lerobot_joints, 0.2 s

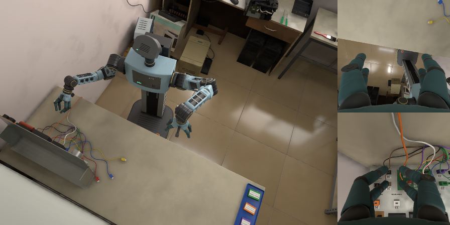R joints -17 20 49 120 46 -71 -108, 412 -538 117, 76 -15 -63, 20 98 0, 21, tips 19 -19 131, 19 19 131, -19 19 131, -19 -19 131. L joints 153 40 -129 74 -50 109 -65, 455 298 461, 0 0 -100, 0 -100 0, 112, tips 19 66 131, 19 -66 131, -19 -66 131, -19 66 131. Torso joints 645. Base. Camera 1026 295 1730, -46 -5 -89, -28 96 8
{"right_j1.pos": -17.1, "right_j2.pos": 19.5, "right_j3.pos": 49.3, "right_j4.pos": 120.0, "right_j5.pos": 46.0, "right_j6.pos": -71.3, "right_j7.pos": -108.1, "right_grip.pos": 19, "right_thumb_x.pos": 18.5, "right_thumb_y.pos": -18.8, "right_thumb_z.pos": 131.1, "right_index_x.pos": 18.6, "right_index_y.pos": 18.6, "right_index_z.pos": 130.6, "right_middle_x.pos": -18.6, "right_middle_y.pos": 19.1, "right_middle_z.pos": 131.4, "right_ring_x.pos": -18.6, "right_ring_y.pos": -18.7, "right_ring_z.pos": 131.0, "left_j1.pos": 152.7, "left_j2.pos": 40.2, "left_j3.pos": -129.4, "left_j4.pos": 74.2, "left_j5.pos": -49.5, "left_j6.pos": 109.4, "left_j7.pos": -65.4, "left_grip.pos": 100, "left_thumb_x.pos": 18.6, "left_thumb_y.pos": 66.1, "left_thumb_z.pos": 131.0, "left_index_x.pos": 18.6, "left_index_y.pos": -66.1, "left_index_z.pos": 131.1, "left_middle_x.pos": -18.6, "left_middle_y.pos": -66.1, "left_middle_z.pos": 131.1, "left_ring_x.pos": -18.6, "left_ring_y.pos": 66.1, "left_ring_z.pos": 131.0, "t1.pos": 645.2, "forward.pos": 0.0, "left.pos": 0.0, "turn_left.pos": 0.0}

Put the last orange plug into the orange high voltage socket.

{"right_j1.pos": -27.0, "right_j2.pos": 14.5, "right_j3.pos": 60.1, "right_j4.pos": 121.9, "right_j5.pos": 58.3, "right_j6.pos": -73.3, "right_j7.pos": -120.1, "right_grip.pos": 19, "right_thumb_x.pos": 18.6, "right_thumb_y.pos": -18.7, "right_thumb_z.pos": 131.1, "right_index_x.pos": 18.6, "right_index_y.pos": 18.7, "right_index_z.pos": 130.5, "right_middle_x.pos": -18.6, "right_middle_y.pos": 19.0, "right_middle_z.pos": 131.4, "right_ring_x.pos": -18.6, "right_ring_y.pos": -18.6, "right_ring_z.pos": 130.9, "left_j1.pos": 152.8, "left_j2.pos": 40.2, "left_j3.pos": -129.4, "left_j4.pos": 74.1, "left_j5.pos": -49.6, "left_j6.pos": 109.5, "left_j7.pos": -65.4, "left_grip.pos": 100, "left_thumb_x.pos": 18.6, "left_thumb_y.pos": 66.1, "left_thumb_z.pos": 131.0, "left_index_x.pos": 18.6, "left_index_y.pos": -66.1, "left_index_z.pos": 131.1, "left_middle_x.pos": -18.6, "left_middle_y.pos": -66.1, "left_middle_z.pos": 131.1, "left_ring_x.pos": -18.6, "left_ring_y.pos": 66.1, "left_ring_z.pos": 131.0, "t1.pos": 644.7, "forward.pos": 0.0, "left.pos": -0.1, "turn_left.pos": 0.0}
